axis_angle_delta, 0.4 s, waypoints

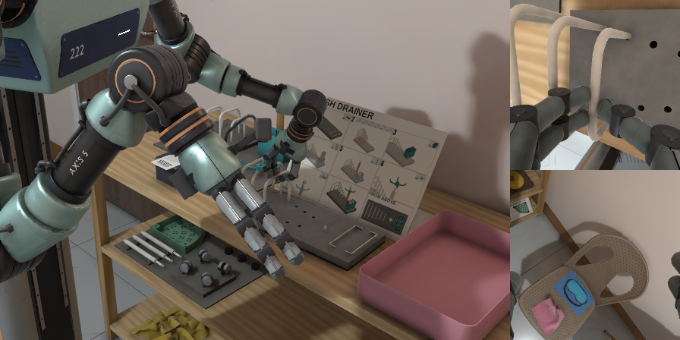R 506 -287 1231, 65 -9 -75, 41 -79 45, 126, tips 0 -75 146, 12 74 147, -12 74 147. L 271 526 911, -38 19 -90, 84 -32 -43, 3, tips 0 10 146, 12 -11 147, -12 -11 146. Base. Camera 672 -836 1606, -29 85 -43, 94 33 1

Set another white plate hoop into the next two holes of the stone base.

right position: 0.0 0.0 0.0; rotation: -0.87 -0.49 0.01 0.1; index: 0.0 0.0 0.0; middle: 0.0 0.0 0.0
left position: 0.0 0.0 0.0; rotation: 0.59 -0.77 -0.25 0.1; gripper: 1.1; thumb: 0.0 0.4 0.0; index: 0.0 -0.4 0.0; middle: 0.0 -0.4 0.0
base: 0.0 0.0 0.0
